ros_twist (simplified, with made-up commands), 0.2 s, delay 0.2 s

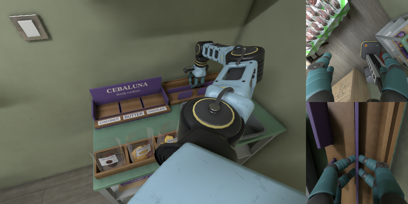R 180 -759 904, 0 0 -100, 70 -71 0, 0, tips 18 -7 130, 19 8 131, -19 8 131, -19 -8 130. L 329 318 1221, 0 0 -100, 0 -100 0, 112, tips 19 66 131, 19 -66 131, -19 -66 131, -19 66 131. Base. Head -62 46. Camera 89 -73 1431, 33 -61 -72, -88 -47 0

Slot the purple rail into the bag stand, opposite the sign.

right_twist: {linear: {x: 0.003, y: -0.001, z: 0.128}, angular: {x: 0.00, y: 0.00, z: 0.00}}
right_gripper: {position: 0.000}
right_thumb: {thumb_x: 0.000, thumb_y: 0.000, thumb_z: 0.000}
right_index: {index_x: 0.000, index_y: 0.000, index_z: 0.000}
right_middle: {middle_x: 0.000, middle_y: 0.000, middle_z: 0.000}
right_ring: {ring_x: 0.000, ring_y: 0.000, ring_z: 0.000}
left_twist: {linear: {x: 0.001, y: -0.002, z: 0.000}, angular: {x: 0.00, y: 0.00, z: 0.00}}
left_gripper: {position: 0.112}
left_thumb: {thumb_x: 0.000, thumb_y: 0.000, thumb_z: 0.000}
left_index: {index_x: 0.000, index_y: 0.000, index_z: 0.000}
left_middle: {middle_x: 0.000, middle_y: 0.000, middle_z: 0.000}
left_ring: {ring_x: 0.000, ring_y: 0.000, ring_z: 0.000}
cmd_vel: {linear: {x: 0.000, y: 0.000}, angular: {z: 0.00}}
head: {pan: 0.00, tilt: 0.00}
